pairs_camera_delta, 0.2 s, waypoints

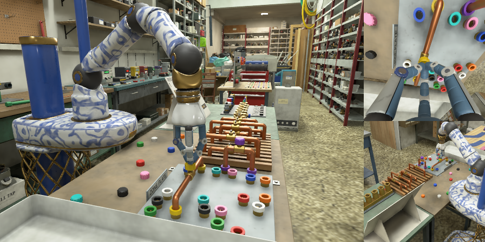R 22 95 667, 4 97 22, 84 8 -54, 0, tips 0 -6 147, 7 4 147, -7 4 147. Base. Camera 338, -1 -97 -24

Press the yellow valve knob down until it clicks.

position x=+1 y=+15 z=+4 rotation rx=+0.2 ry=+0.0 rz=+0.1 grip=+26 thumb thumb_x=+0 thumb_y=+26 thumb_z=-18 index index_x=-30 index_y=-18 index_z=-27 middle middle_x=+31 middle_y=-18 middle_z=-27 | base forward=+0 left=+0 turn_left=+0.0
